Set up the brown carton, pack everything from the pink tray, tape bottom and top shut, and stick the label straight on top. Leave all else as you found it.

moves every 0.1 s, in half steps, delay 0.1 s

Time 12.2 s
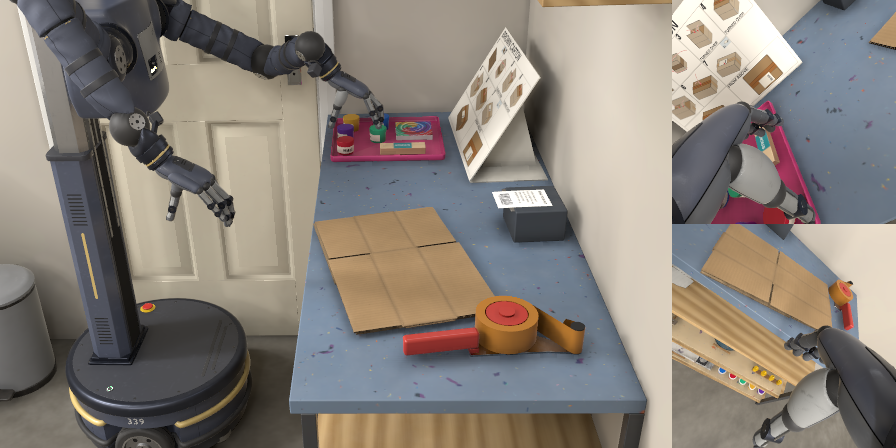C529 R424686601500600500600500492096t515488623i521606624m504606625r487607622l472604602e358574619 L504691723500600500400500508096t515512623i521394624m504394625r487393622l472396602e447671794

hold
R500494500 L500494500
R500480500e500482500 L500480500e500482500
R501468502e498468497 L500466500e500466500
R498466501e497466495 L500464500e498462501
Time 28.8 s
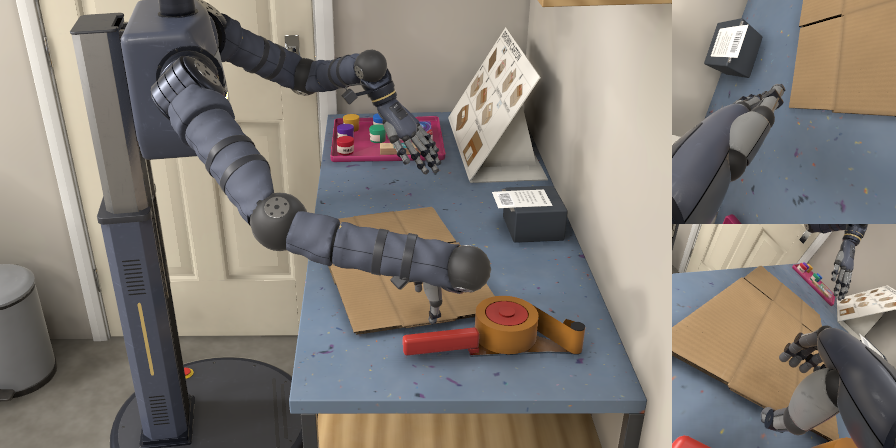C529 R531710554495596526483474595061t515510624i521585626m504586625r488585622l472587609e468658540 L521697683488596524431475567028t555396575i527360601m505347602r482355597l460377585e472668754

R497500499i500499500 L423520522507556514500
L431526522507556514500
L447536518506556513500
L463546511506554513500
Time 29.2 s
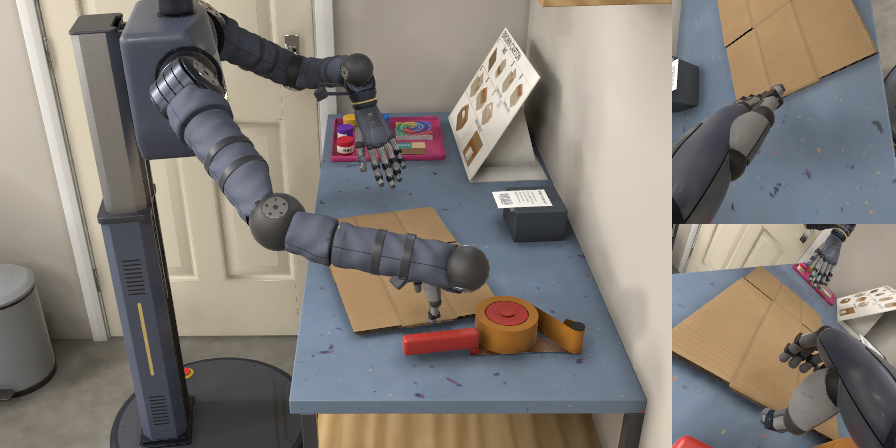C529 R531710554495596526483474595060t515509624i521584626m504585625r488585622l472587609e468658540 L507703687492594533467466588028t555396575i527360601m505347602r482355597l460377585e467668760

L480536505503538509500
L492516501
L498502501
L501500502500500500500
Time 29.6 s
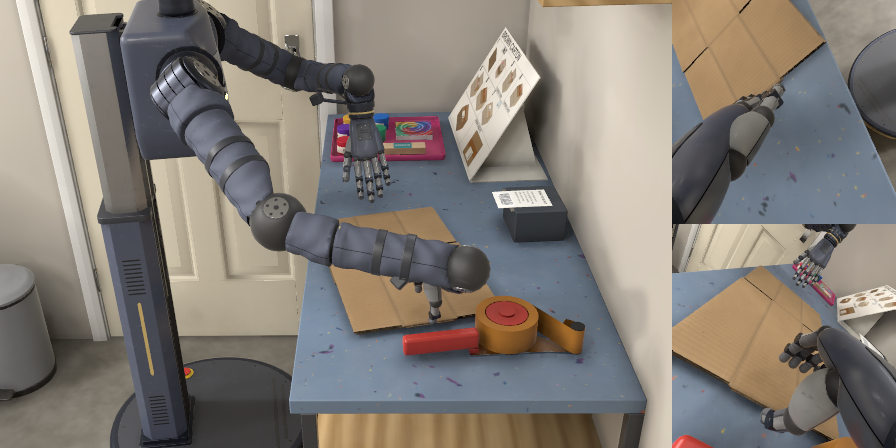C529 R531710554495596526483474595060t515509624i521584626m504585625r488585622l472587609e468658540 L504708688494593536484464592028t555396575i527359601m505347602r482355598l460377585e467669760

hold
hold
R500502500 L500502500
R501508502 L500506500
R501510502 L498510501
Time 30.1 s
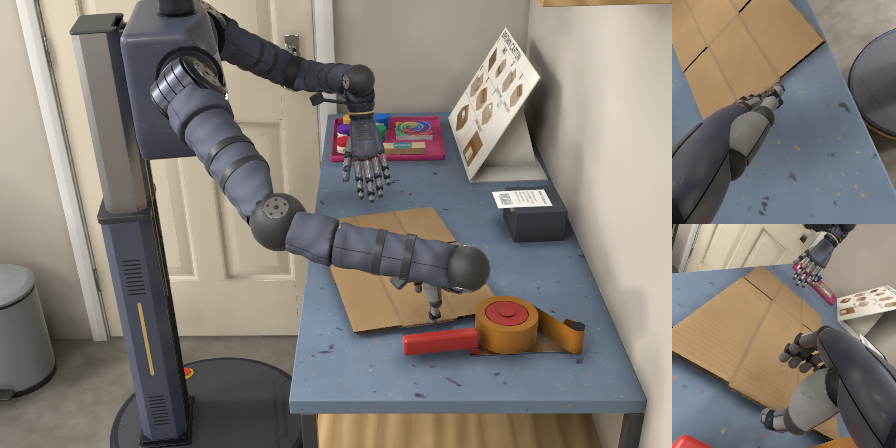C529 R531710554495596526483474595060t515509624i521584626m504585625r488585622l472587609e468658540 L504708688494593536484464592028t555396575i527359601m505347602r482355597l460377585e467669760

R501512502 L498510501
R501512502 L500510500
R499512503 L500510500
R499510503500498500500 L500510500
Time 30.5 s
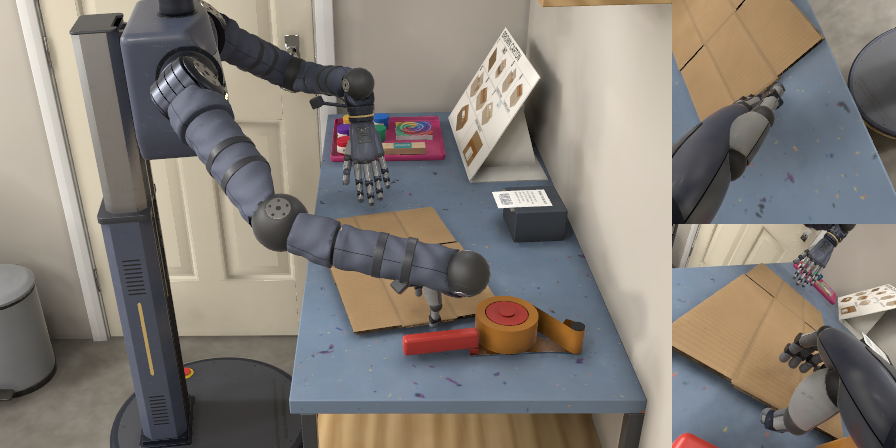C529 R531713554495596526483474595060t515509624i521584626m504585625r488585622l472587609e469659541 L504710688494593536484464592028t555396575i527359601m505347602r482355597l460377585e466670760

R501510502 L498510501
R501510504 L498510501
R501510502 L500512500
R501510502 L500510500
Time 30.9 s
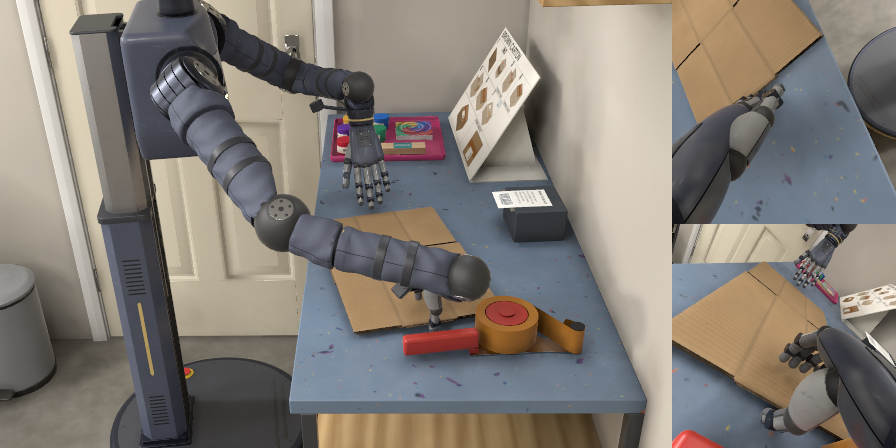C529 R531715555495596526482474595060t515509624i521584626m504585625r488585622l472587609e469659542 L504712688494593536484464592028t555396575i527359601m505347602r482355597l460377585e465670760

R501510502 L500510500500498500500
R501512502 L500510500
R499516504 L500510500
R500500500 L502496499
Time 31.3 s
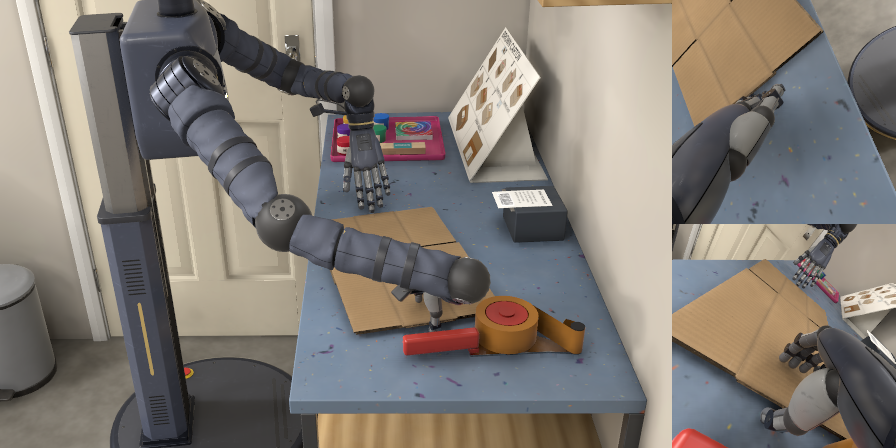C529 R531716555495597526482474595060t516509624i521584626m504585625r488585622l472587609e470660542 L504715688493593536483464592028t555396575i527359601m504347602r482355597l460377585e464671760

Rt499500500
L502496499
hold
hold
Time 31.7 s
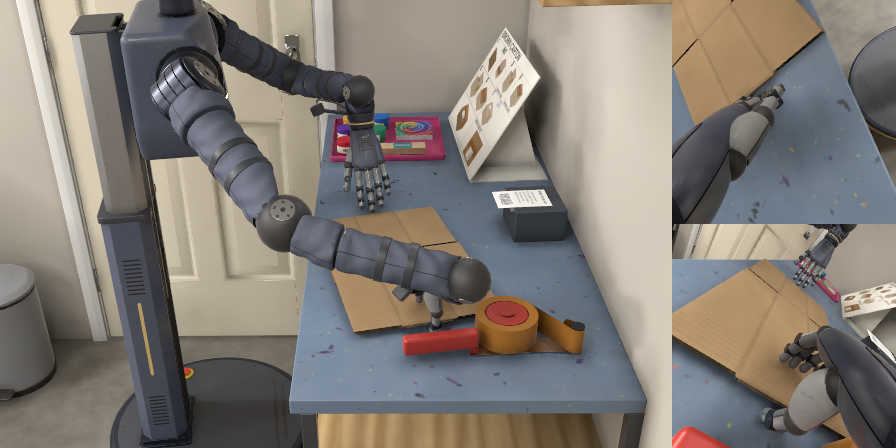C529 R531716554495597526482474595060t515509624i521584626m504585625r488585622l472587609e470660542 L504714688493593536483464592028t555396575i527359600m504347602r482355597l460377585e465671760

R499500503
R498500507500500500500 L501502496
R496500514 L502504489
R496500518 L501506485500502500500
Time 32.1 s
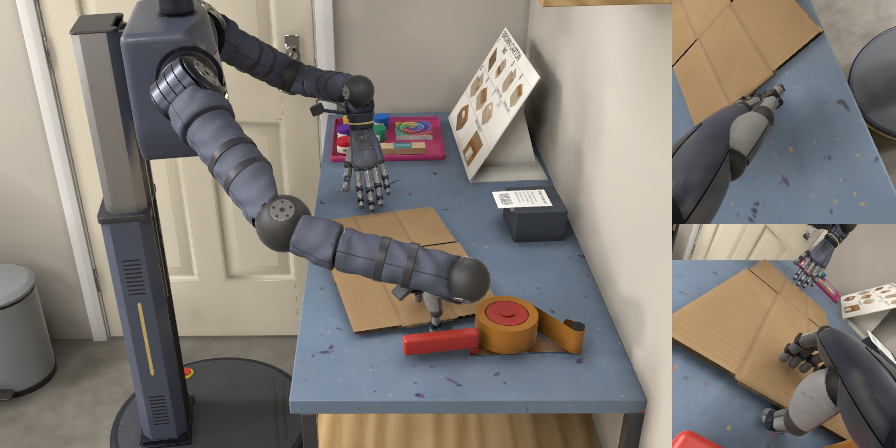C529 R531716556495597525482474595061t515509624i521584626m504585625r488585622l472587609e469660542 L504714688493593536483464592028t555396575i527359600m504347602r482355598l460377585e465671759

R496500520 L503506484
R497500516t500501500 L504504486
R498500513 L502504487
R499496511
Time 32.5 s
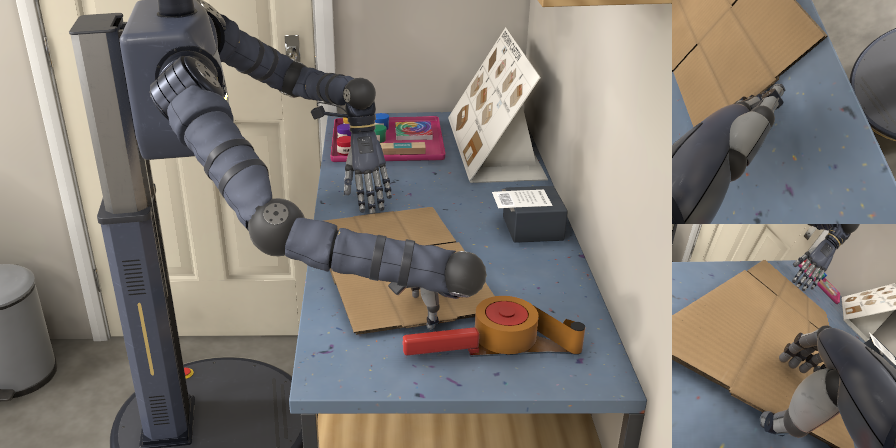C529 R530716559495597525482474595065t514504624i521584626m504585625r488585622l472587609e467661541 L505715685494593535483464592027t555396575i527359600m505350605r482355597l460377585e466672757

R500490506t501508501 L500506494
R502480506t501511501 Lm499495495
R501468508t501513501 Lm499494494
R499456511t501514501 Lm498494493
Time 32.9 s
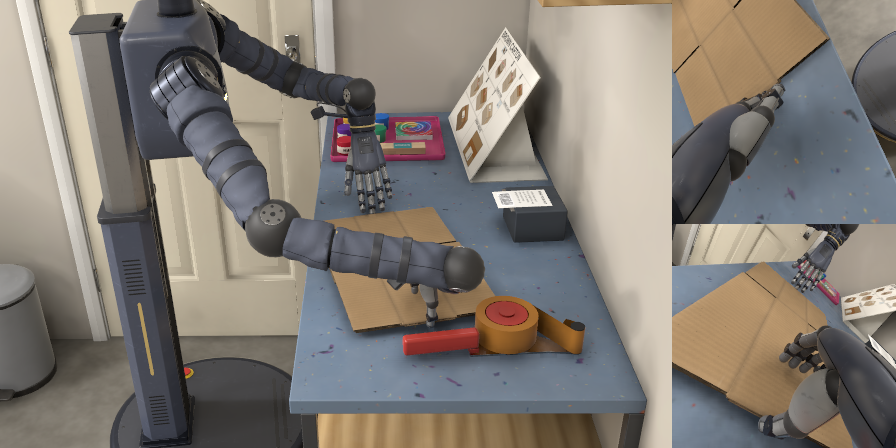C529 R530713560495597525482474595068t515502624i521584626m504585625r488585622l472587609e466661540 L505715684494594534483465592026t555396575i527359600m505352607r482355597l460377585e466672757

R498450513t501516500 L499506498
R500444519502500499500t501518500 L500506500m498493492
R498440526t501520500 L500504500m498492491
R495436534t501522500 L503504503m498491490
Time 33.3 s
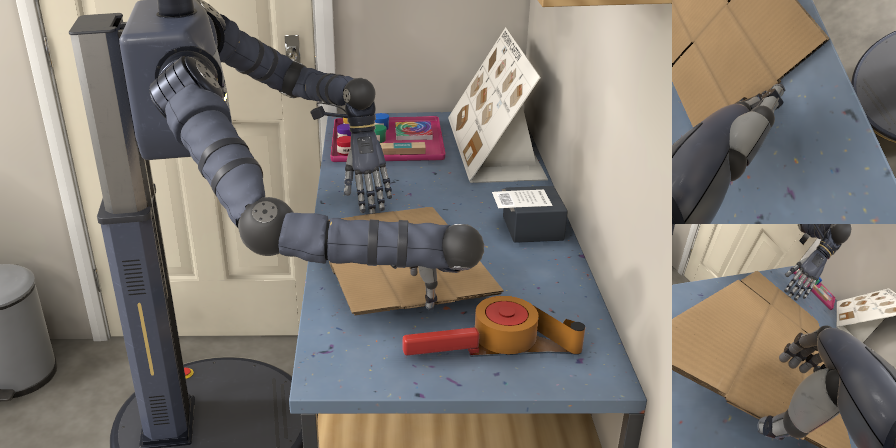C529 R529703561495597525483475595069t515500624i521584626m504585625r488585622l472587609e463658537 L505715684494594534483465592026t555396575i527359600m505352607r482355597l460377585e466672757

R487434543503504501500t501525499e478478478 L508502504504504501500m498490489
R482434551503506501500t502525499 L513500506504506501500m498490488
R477438555503506501500t502521498 L517498505503508501500m497491488
R477444563504508501500t502519498 L518498502501508502500
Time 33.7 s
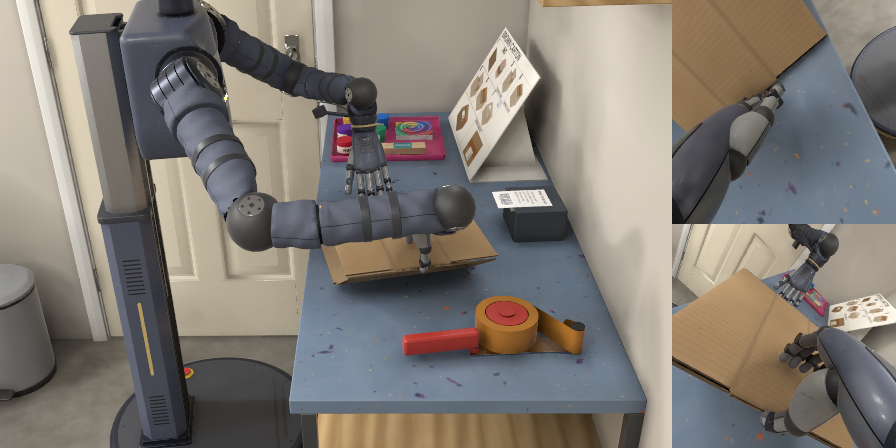C529 R527689568496597524485476596061t514508624i521584626m504585625r488585622l472587609e459653532 L506715686495593536486464592028t555396575i527359600m505348604r482355597l460377585e467671758

R477452569503508501500 L518500502500508500500m498491488
R478462577501508502500t503513499 L518500502500508500500
R479470581500508500500t503507500 L517498500500508500500
R483480584498508501500t503504501 L517498500499508498500
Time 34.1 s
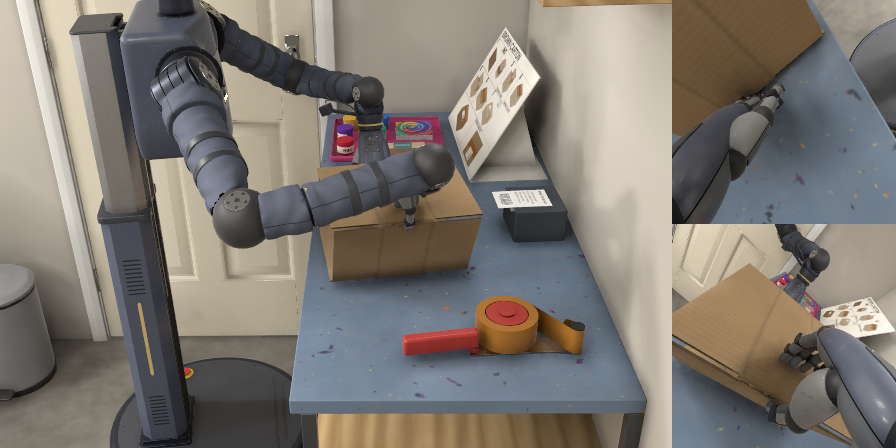C529 R522676584498597523491477597050t514520623i521584626m504586625r488585622l472587609e455649529 L510715688496593537492463593029t555396575i527359600m504345600r482355597l460377585e469670757

R485488586496508501500t503501501m500498500 L516498499499508498500
R486496587496508501500t503498501m500497500e516508509 L516498499498508501500
R490502586496508499500t502497501 L516498499498508501500m500496494
R494504574496506499500t501495501 L513478513497506499500m501497495
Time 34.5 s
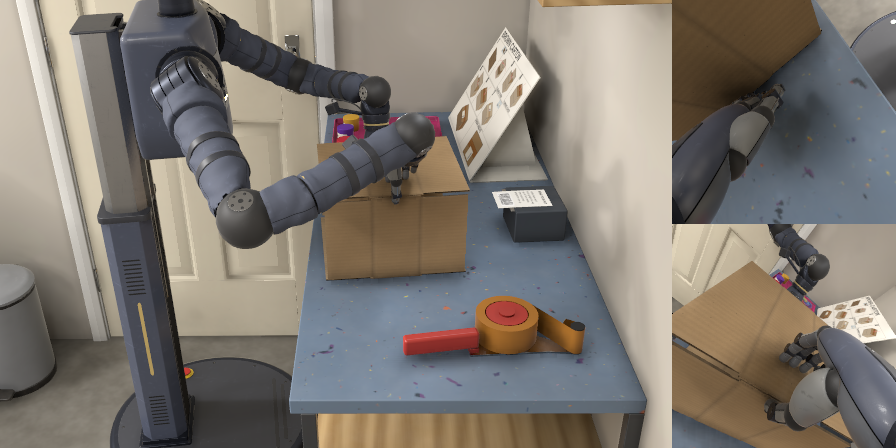C529 R518674602499598520497480598051t516519624i521584626m504585625r488585622l472587609e458651531 L513715688498593537497463593031t555396575i527359600m503342596r482355598l460377585e470669755

R496504556t501495500 L506444536
R499506547498502501500t500495500 L503420558m501500501
R499510547496500499500t500496500m500501500 L501416570m501504505
R499510539t499497500 L499438559m501506508
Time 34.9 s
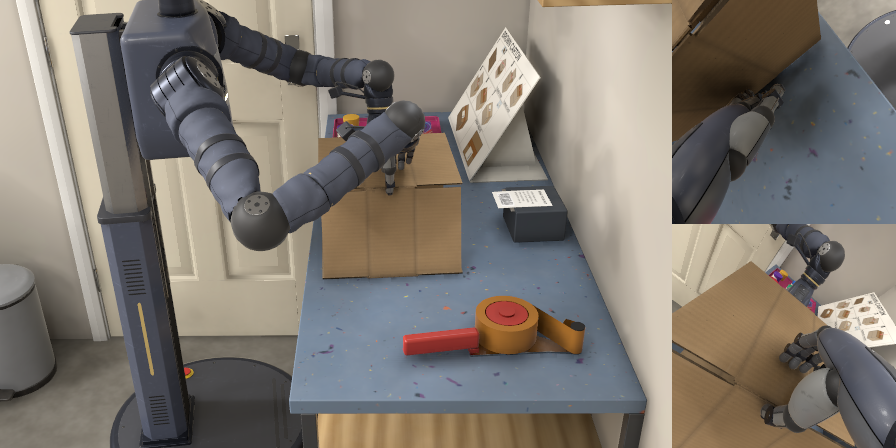C529 R518675614499598517499483598057t517512625i521584626m504583625r488585622l472587609e464655536 L515702697500593536499464593032t555396575i527359600m504340594r482355597l460377585e469662764

R500506519t499497499 L500472530m500505507
R501502504
Rt499499499
Rt499500500 Lm500501501
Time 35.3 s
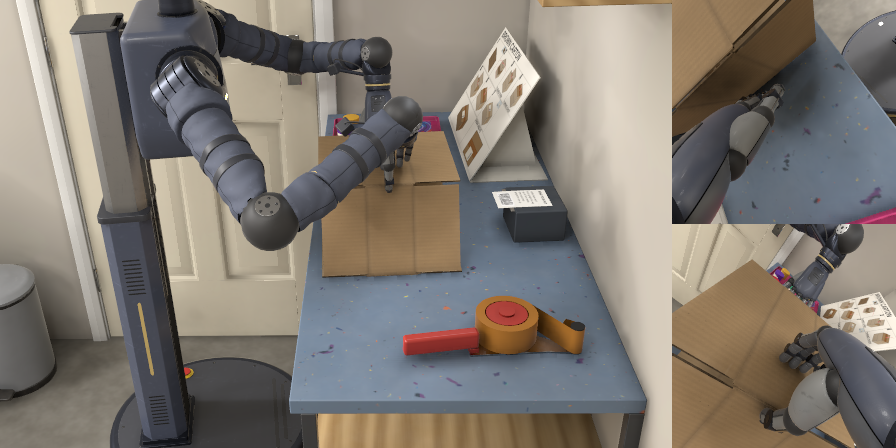C529 R518676617500599516499484599061t516509624i521584626m504584625r488585622l472587609e465656537 L514697703500593536499464593029t555396575i527359600m504346601r482355598l460377585e468660766

L501500502
hold
L501500504i500500499
hold
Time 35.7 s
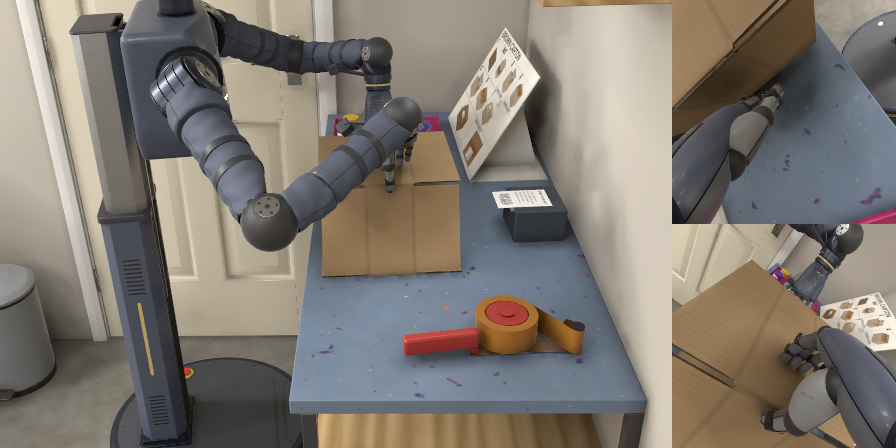C529 R518676617500599516499484599061t515509624i521584626m504584625r488585622l472587609e465656537 L515697703500593536499464593029t555396575i527359600m504347602r482355597l460377585e468660766

hold
Li500496495
hold
R499502504 L500496506
R499514528496500499500 L500472536
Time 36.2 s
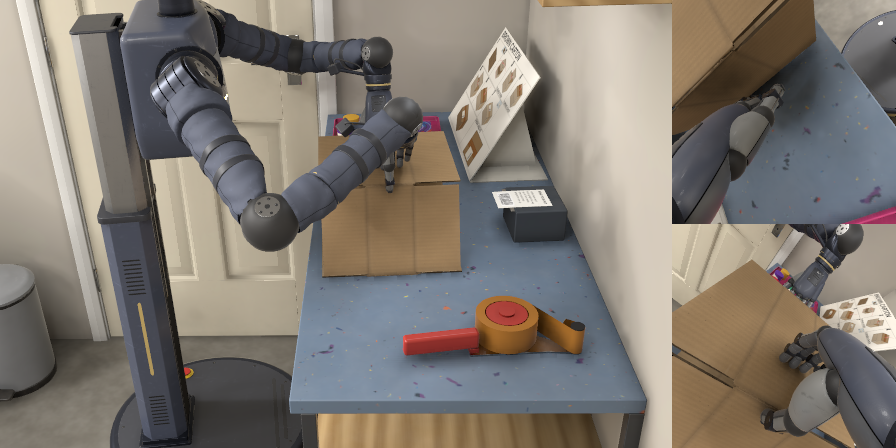C529 R518676617500599517499483599061t515509624i521584626m504584625r488585622l472587609e465656537 L515696703500593536499464593028t555396575i526360601m504347602r482355597l460377585e468660766

R500526555494500500500 L500444568
R500536568492500501500 L503434582
R501540565492500501500m500499501 L502436578
R501542552494500500500m500499501 L502440561
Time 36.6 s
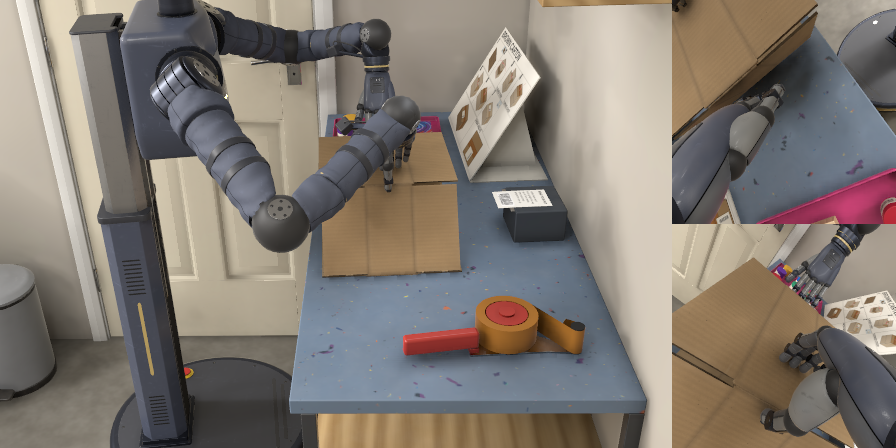C529 R518682628500599512499488599061t515509624i521584626m504585625r488585622l472587609e471662544 L515685717500593536499464593028t555396575i526360601m504347602r482355598l460377585e463652775

R500540542496500499500 L500450542
R500532532496500499500m500499500 L499470522
R499534522t500502500 L501490508
R499534515494500502500i500502500m500505501
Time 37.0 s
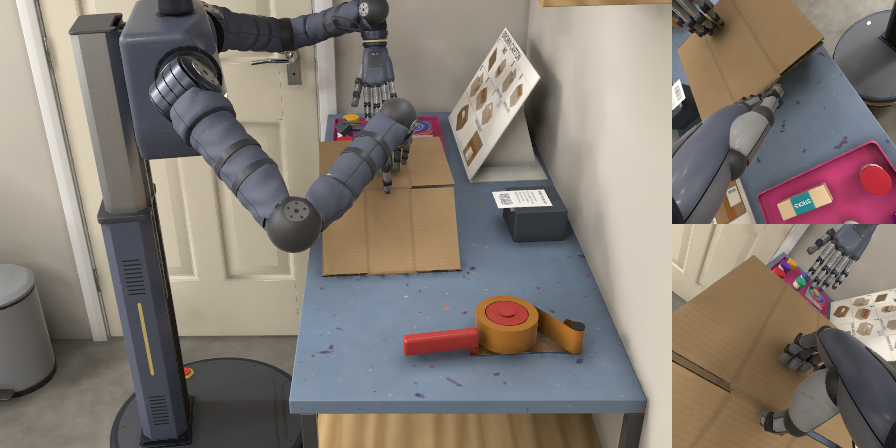C529 R518686636501599510499490599060t515506624i521582625m504580624r488585622l472587609e474664549 L514676724500593536499464593028t555396575i526359601m504347602r482355597l460377585e462649777

Rt500507501i500505501m500506502
Rt500509501i501506501m500507502
R500534506t501511501i501508501m500508502
Rt501512501i501509501m500509502
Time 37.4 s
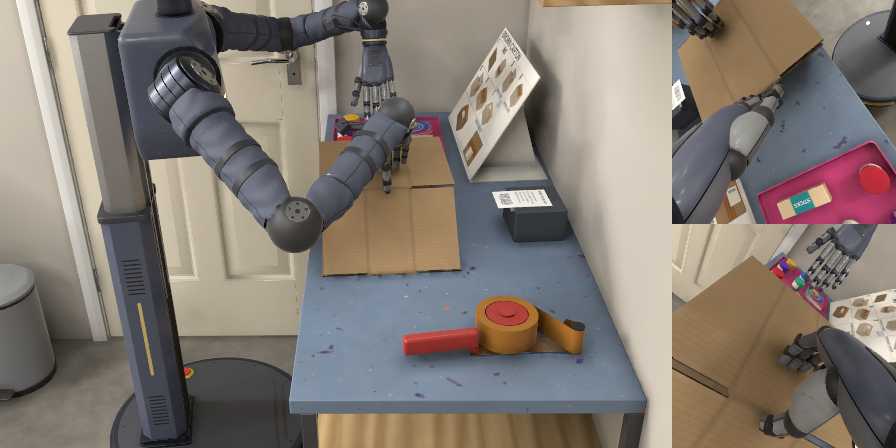C529 R517686637501599511499489599062t515503624i521579625m504580624r488585622l472587609e474665549 L514676724500593537499463593028t555396575i526359601m504347602r482355597l460377585e462649777

Rt501513500i500510501m499509502
R500532506t501514500i500511501m499510502
R500528500t500506500i500502501m499503501r500497500l500498500
R500516487496500501500i500495500m500498500r500493500l500493500
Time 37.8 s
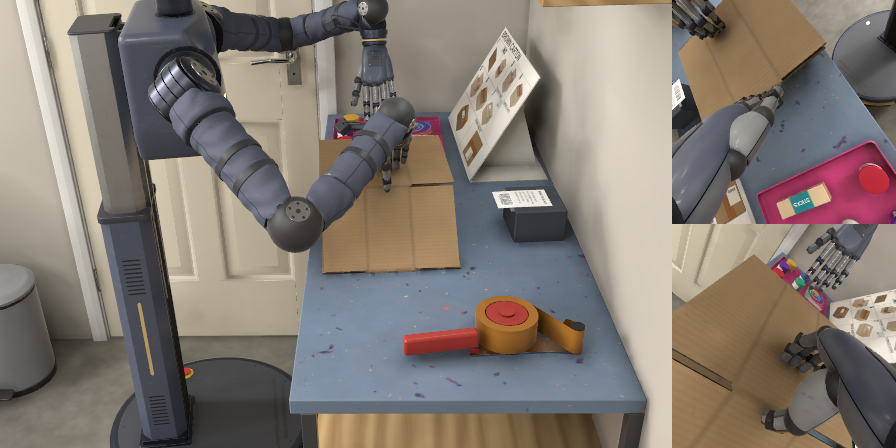C529 R518686637501599511499489599062t515510624i521586625m504587625r488585622l473586609e474665549 L514676725500593537499463593028t555396575i526359601m504347602r482355598l460377585e462649777

R499500473499500503500i500493500m500495500r500493500 L504502501
R499478449501500502500t501503500i500491500
R500456426504500501500t500497500i501500500m500498500r500505500l500506500
R498446410506500500500i500504500 L499498496
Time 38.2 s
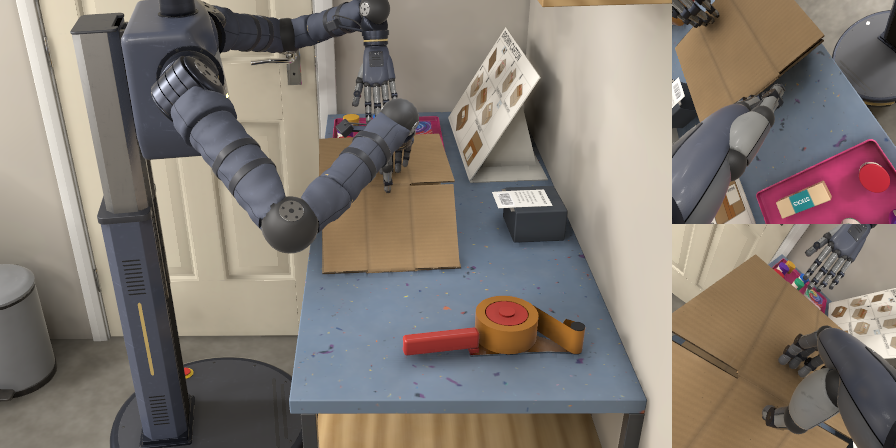C529 R518682628500599513499487599054t515513624i521580626m504583625r488579622l472581610e470661543 L515677725500593536499464593028t555396575i526359601m504347602r482355597l460377585e462649777

R498452401508500499500i500505500r500506500 L499498498500502500500
R500462396508498499500
R503470393507496502500 L499502503
R507478392507494502500e460456465
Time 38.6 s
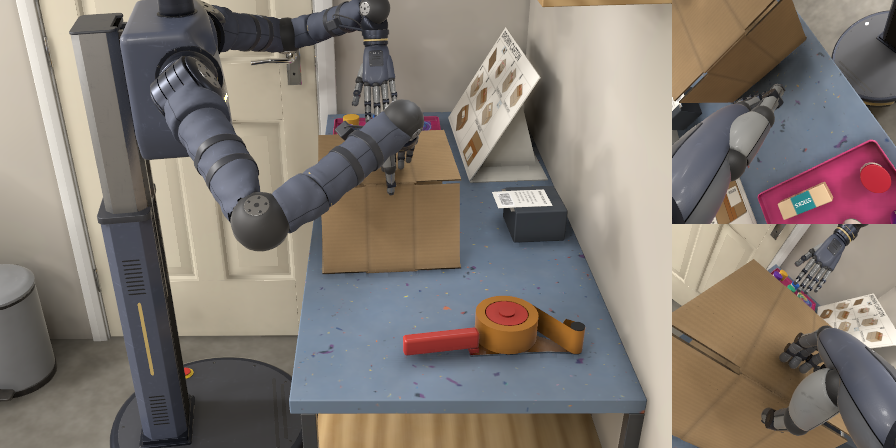C529 R518673606500598519498481598060t515510624i521585626m504584625r488585622l472587609e459652532 L515676725500593536500464593028t555396575i526359601m504347602r482355597l460377585e462649777

R508484394507494502500e470464474
R510486399504494501500 L500500500
R512488413503494501500
R508492449
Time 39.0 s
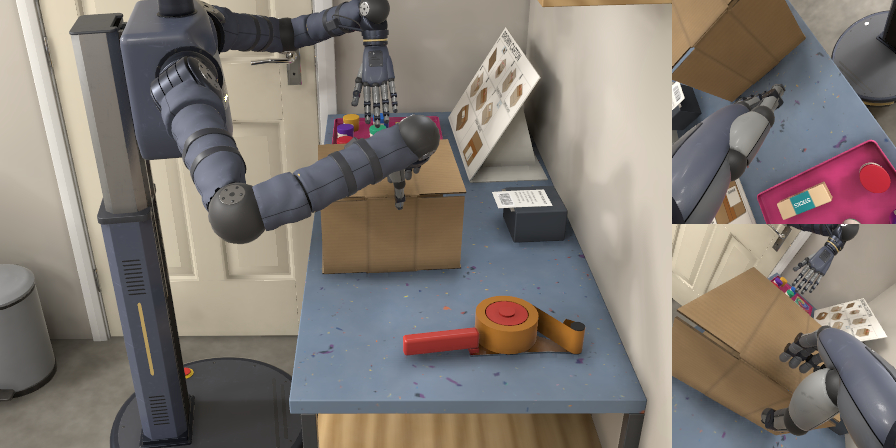C529 R520669584499597524494476597060t515510624i521585626m504584625r488585622l472587609e454646527 L514676725500593536500464593028t555396575i526359601m504347602r482355597l460377585e462649777

R502498482
hold
hold
R501500502
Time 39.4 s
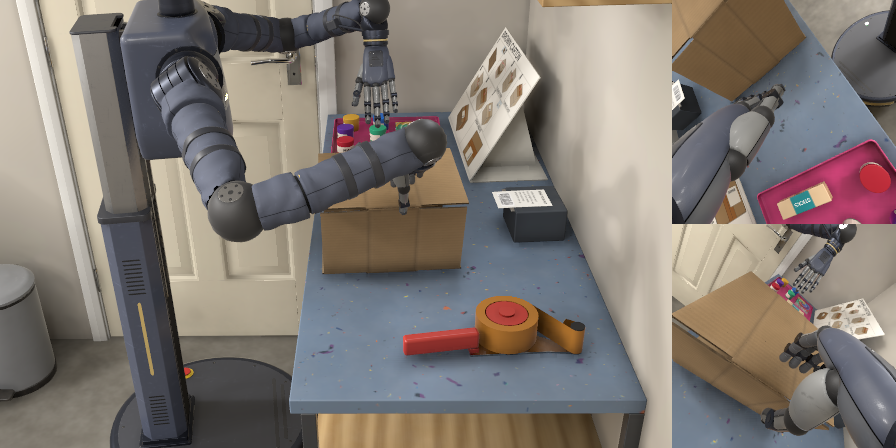C529 R521669582498597524493476597060t515510624i521585626m504584625r488585622l472587609e454646527 L515677725500593536500464593028t555396575i526359600m504347602r482355597l460377585e462649777

hold
L499500498
L499500498
L499500498
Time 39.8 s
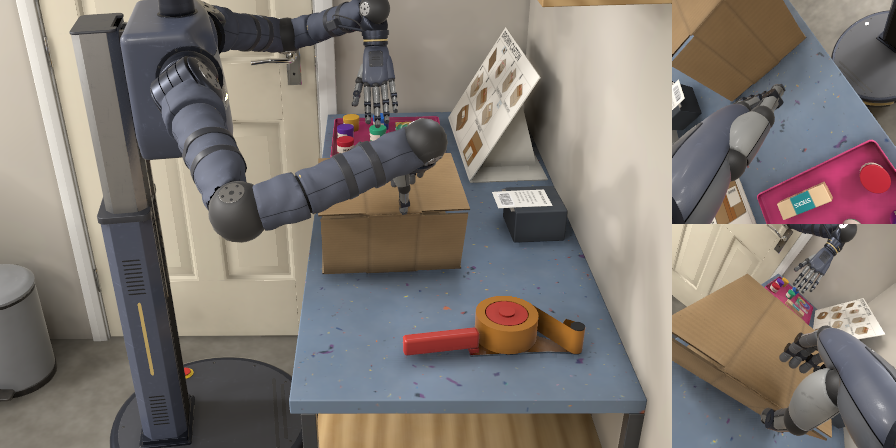C529 R521669582498597523493477597060t515510624i521585626m504584625r488585622l472587609e454646528 L515677725500593536500464593028t555396575i526359600m504347602r482355597l460377585e462649777

hold
hold
hold
hold
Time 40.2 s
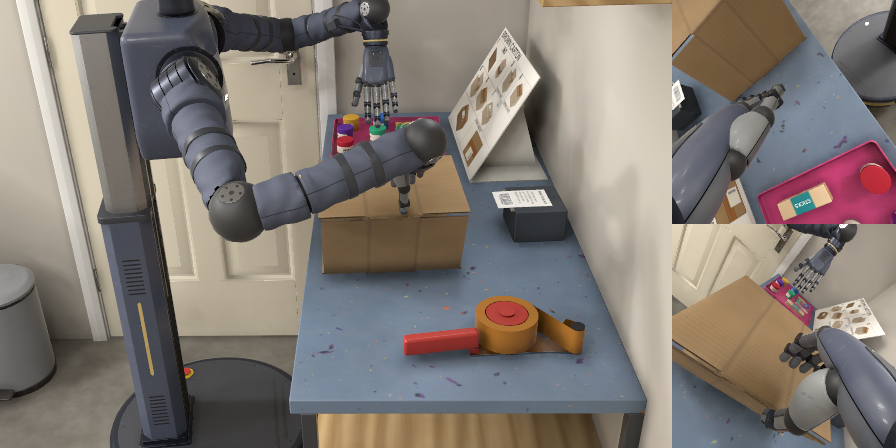C529 R521669582498597523493477597060t515510624i521585626m504584625r488585622l472587609e454646528 L515677724500593536500464593028t555396575i526359600m504347602r482355597l460377585e462649777

hold
Lt506503502i500500499m500501501
Lt521524515i498509509m500508508r501503503l500501501
Lt520553533i496522517m500524517r502512511l503504505
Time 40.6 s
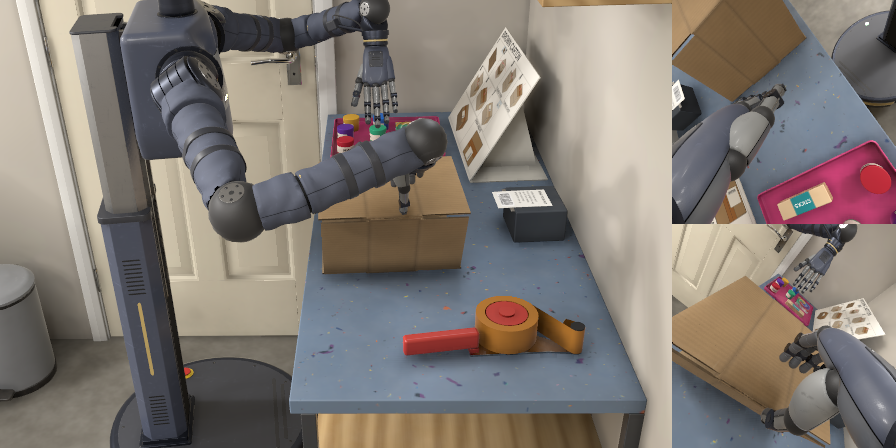C529 R521669582498597523493477597060t515510624i521585626m504584625r488585622l472587609e454646528 L515677724500593536500464593031t563401578i526362604m504349604r482356598l460377585e462649777

Lt493580545i496530520m500533518r503521516l506509510
Lt448592537i497523514m500533514r504527518l510516515
Lt446567519i498515507m500524507r503520512l508512510
Lt458538502m500514503r502514507
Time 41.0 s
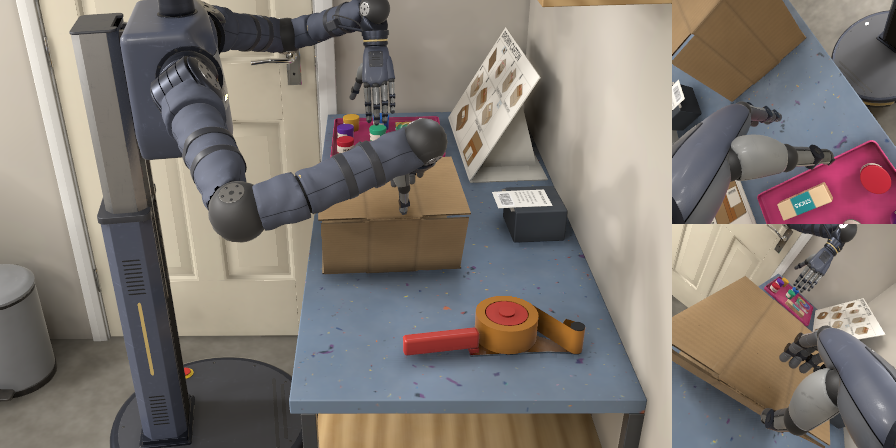C529 R521669582498597523493477597060t515510624i521585626m504584625r488585622l472587609e454646528 L515677724500593536500464593085t545487625i522390623m504384623r486380616l468389597e462649777

Lt483515497r501510504l502503503
Lt492506498l502503502
Re501510504 Lr500504501
Re507534514 Ll501502502
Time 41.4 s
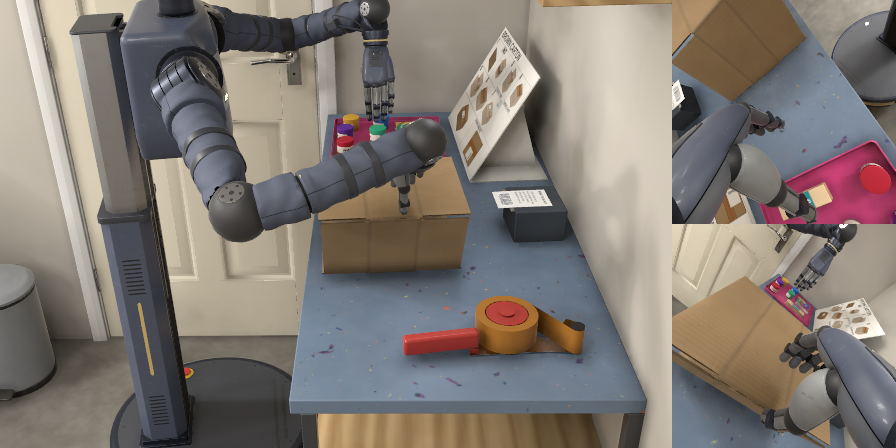C529 R521669582498597523493477597060t515510624i521585626m504584625r488585622l472587609e454646528 L515677724500593536500464593096t517512623i521398625m504394625r487392622l471395602e462649777

R500500500500498500500e512550523
Re514556529 Ll500500501
Ri500499500e516556533
Re519556536
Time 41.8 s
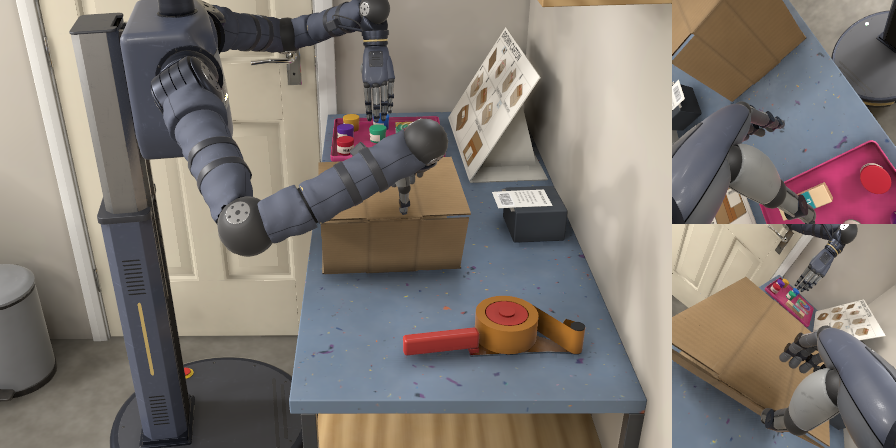C529 R521669582498597524493476597060t515510624i521585626m504584625r488585622l472587609e457658534 L515677724500593536500464593096t516512623i521398625m504394625r487393622l472397603e462649777

Re521554542
Re519542536 Ll500499500
hold
hold
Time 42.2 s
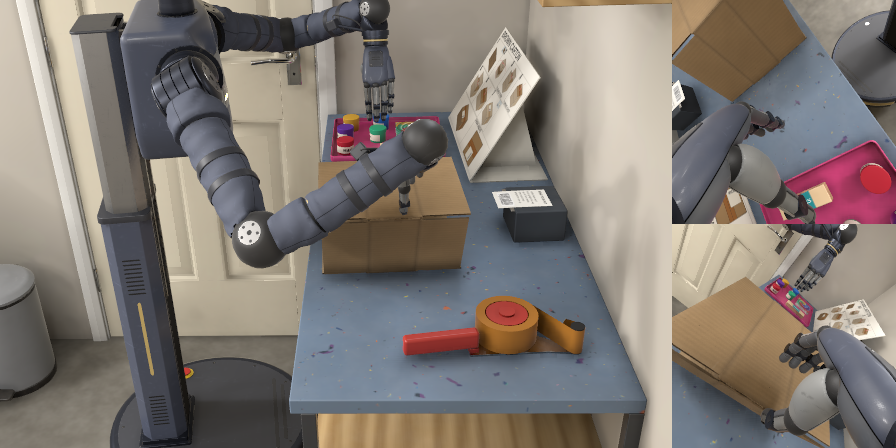C529 R521669582498597524493476597060t515509624i521584626m504584625r488585622l472587609e460666540 L515677724500593536500464593096t516512623i521398625m504394625r487393622l472395602e462649777

hold
R517516494515516499500e478502491 L497512467492478490500t499495501i500502500m500506500r500505500l500504502
R537532485527530499500e465512491 L499524435485456480500t499489501i500509500m500513500r500512500l501509505
R544536474534536499500 L510528412480448479500t500488501m500513500r500512500
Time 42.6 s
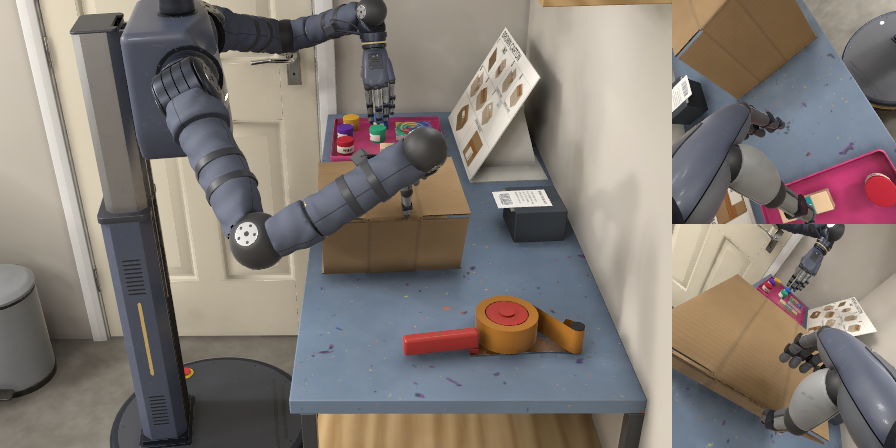C529 R525672581501594533503467594060t515509624i521584626m504584625r488585622l472587609e457667539 L515679718501595532483469593091t515507624i520403627m504400625r487398622l472399604e460652777

R545530472537534502500 L527528400478448484500t500487500i501506498m500512500r500512500
R545526470538532506500 L544530396476446491500t500488500i501507499m500511500r500512500l500508503
R546520467537530508500 L555530396477446500500t500494500i500504500m500505500r500505500l500509503
R540516463538528512500 L553528403475446509500t500495500i500506500m500505500r500505500
